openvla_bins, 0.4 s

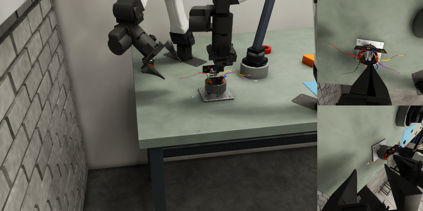R 40 -124 1103, 71 69 14, 71 -68 -20, 75. L 190 -116 1069, 6 85 53, 100 -7 0, 1. Camera 1400, -5 -86 -51

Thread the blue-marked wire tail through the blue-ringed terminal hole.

128 128 128 128 128 128 255 128 127 130 126 126 127 0
